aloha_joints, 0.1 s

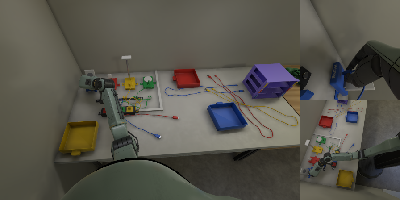R joints -4 31 75 39 -51 -84, 843 164 53, 69 0 -73, 31 91 29, 0, tips 18 43 149, 21 71 151, 8 54 76, -13 51 68. Torso joints 547. Base. Head -17 51. Camera 102 -22 720, 60 -18 -78, -29 -96 0
[-0.075, 0.549, 1.311, 0.680, -0.895, -1.466, 0.00, 0.018, 0.043, 0.149, 0.021, 0.071, 0.151, 0.008, 0.054, 0.076, -0.013, 0.051, 0.068, 0.547, 0.000, 0.000, 0.000, -0.298, 0.899]

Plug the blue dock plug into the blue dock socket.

[-0.070, 0.561, 1.293, 0.703, -0.917, -1.515, 0.00, 0.020, 0.052, 0.146, 0.023, 0.060, 0.148, 0.008, 0.054, 0.077, -0.013, 0.051, 0.068, 0.547, 0.000, 0.000, 0.000, -0.295, 0.898]
